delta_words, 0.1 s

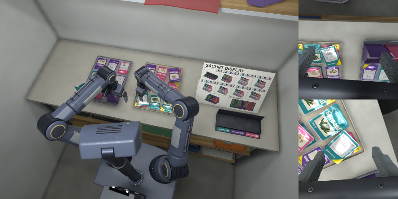R -79 1104 594, 0 100 0, -57 0 -82, 80. L -235 984 514, 0 100 0, -96 0 29, 110. Base. Camera 1305, -5 89 45, 100 5 0

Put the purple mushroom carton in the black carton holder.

R left 1 tipaway 0 L left 1 tipaway 0 B512521564
